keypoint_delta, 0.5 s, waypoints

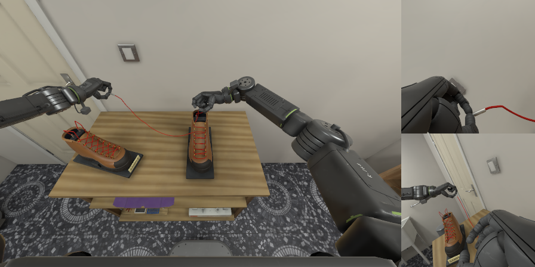R -16 383 437, -65 43 -63, -70 -1 71, 6, tips 15 26 91, 15 53 92, 5 36 62, -8 33 55, -18 33 50. L -387 377 541, 17 80 58, -37 60 -71, 0, tips 15 -32 91, 16 -44 92, 6 -37 56, -9 -35 50, -18 -34 46. Base. Head 0 50. Camera 718, 0 77 64, 100 0 0

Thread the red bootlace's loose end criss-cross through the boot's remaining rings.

R500500500i500500500m500500500r500500500l500500500 L637487489470517474475523476t501495498i501504497m500499498r500499498l500500498 B500500500 E500500
